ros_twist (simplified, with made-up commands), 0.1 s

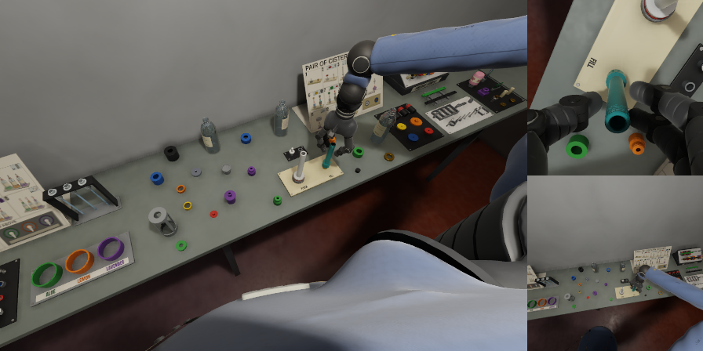R 598 -490 141, 0 0 -100, 87 50 0, 25, tips 0 -25 177, 15 23 178, -15 23 178. Base. Head -21 57. Camera 122 -34 889, 51 -19 -84, -36 -93 0

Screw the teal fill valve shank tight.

twist: {linear: {x: 0.004, y: -0.006, z: 0.000}, angular: {x: -0.01, y: -0.04, z: 1.77}}
gripper: {position: 0.026}
thumb: {thumb_x: 0.000, thumb_y: 0.000, thumb_z: 0.000}
index: {index_x: 0.000, index_y: 0.000, index_z: 0.000}
middle: {middle_x: 0.000, middle_y: 0.000, middle_z: 0.000}
cmd_vel: {linear: {x: 0.000, y: 0.000}, angular: {z: 0.00}}
head: {pan: 0.00, tilt: 0.00}
